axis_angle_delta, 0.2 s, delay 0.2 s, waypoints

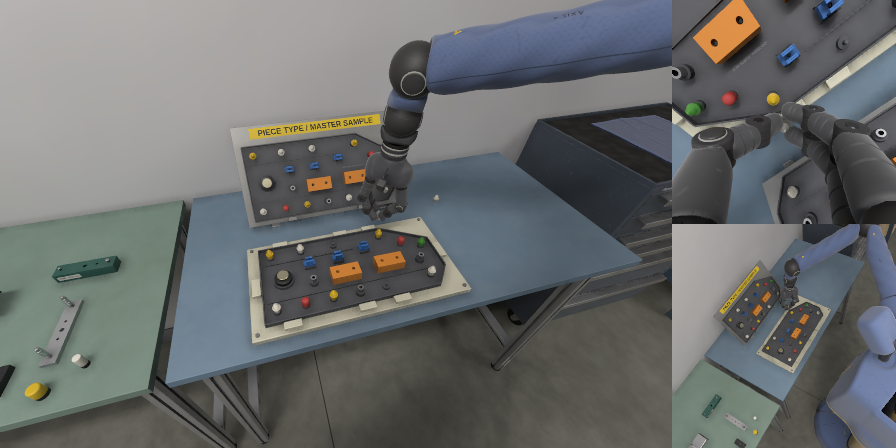R 722 -135 88, 5 8 -100, 45 89 9, 0, tips 0 -12 176, 15 6 177, -15 11 179. Head -2 43. Camera 140 -7 593, 73 -2 -68, -3 -100 0

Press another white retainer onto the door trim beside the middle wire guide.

position: -3.7 8.7 0.0; rotation: -0.42 0.91 0.00 1.1; gripper: 0.0; thumb: 0.0 0.4 -0.2; index: 0.0 -0.1 0.0; middle: 0.0 -0.5 -0.2
